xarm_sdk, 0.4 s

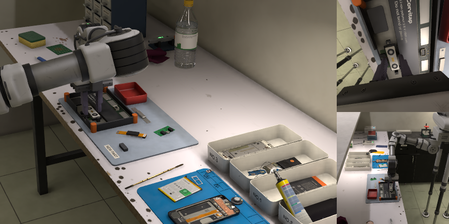R 626 316 831, 0 0 -100, 100 9 0, 30. Camera 205 -1070 1596, 38 80 -47, 91 -41 5
arm.set_servo_cartesian([625.5, 316.1, 831.0, -179.9, -0.1, 95.1])
arm.set_gripper_position(232)

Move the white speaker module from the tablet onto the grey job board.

arm.set_servo_cartesian([625.7, 315.9, 834.0, -180.0, -0.1, 95.2])
arm.set_gripper_position(0)
